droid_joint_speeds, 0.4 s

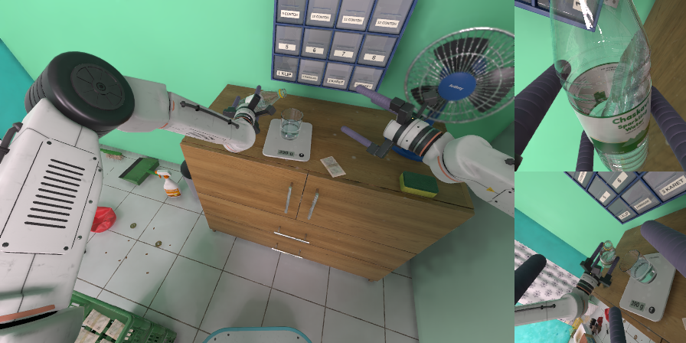R joints 154 92 22 126 -16 0 106, 639 -280 249, 82 57 -3, 57 -82 -6, 116. L joints 113 4 33 81 -11 60 70, 884 7 124, 98 -16 -9, -16 -49 -86, 88. Torso joints 629. Camera 134 -4 584, 65 -1 -76, -1 -100 0

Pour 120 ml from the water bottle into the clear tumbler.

[-0.01, 0.00, 0.01, 0.00, 0.00, 0.00, 0.00, 0.00, -0.20, 0.17, 0.28, -0.27, 0.02, -0.38, 0.50, 0.24, 0.000]
